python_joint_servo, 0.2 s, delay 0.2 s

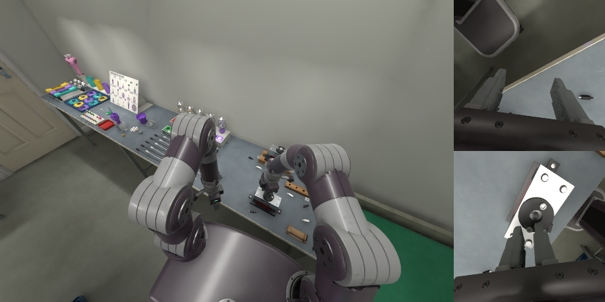R joints -26 32 33 89 1 27 -96, 415 -15 139, -1 0 -100, -85 -53 1, 18. L joints 6 4 58 117 6 2 -61, 272 210 128, 0 0 -100, 76 65 0, 70. Torso joints 794. Base. Camera 14 32 867, 60 26 -76, 39 -92 0
right.servo_j([-0.453, 0.559, 0.568, 1.545, 0.011, 0.479, -1.684])
right.gripper.move(0.018)
left.servo_j([0.100, 0.067, 1.004, 2.034, 0.099, 0.034, -1.056])
left.gripper.move(0.070)
torso.move(0.794)
base.move(0.000, 0.000, 0.000)

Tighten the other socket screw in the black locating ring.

right.servo_j([-0.454, 0.579, 0.577, 1.532, 0.009, 0.462, -2.581])
